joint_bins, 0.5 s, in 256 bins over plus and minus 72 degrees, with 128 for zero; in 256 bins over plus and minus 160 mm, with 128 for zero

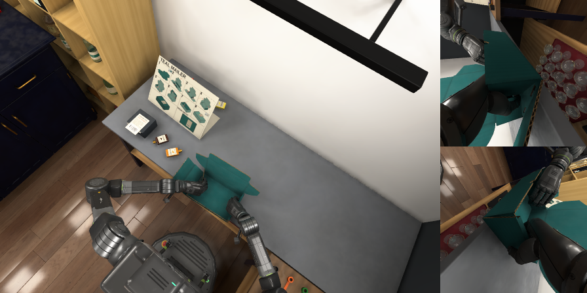R joints 43 34 -64 102 51 -50 -50, 463 -50 29, 53 -3 -84, -11 99 -11, 4, tips 16 40 122, 21 59 124, 4 59 124, -13 58 122, -27 59 109. L joints 19 53 -50 112 34 -24 -48, 445 170 24, 75 4 -65, -6 100 0, 0, tips 15 -39 124, 22 -55 126, 4 -52 124, -12 -50 120, -27 -50 109. Torso joints 333. Base. Camera 147 -43 1374, 36 18 -91, 61 -79 8

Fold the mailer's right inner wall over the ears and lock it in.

134 123 128 113 138 130 117 0 127 122 131 128 131 129 129 129 129 128 128 128 128 127 128 136 129 124 119 137 131 125 0 128 129 128 128 128 128 128 127 129 129 127 129 128 128 128 128 128 128 128
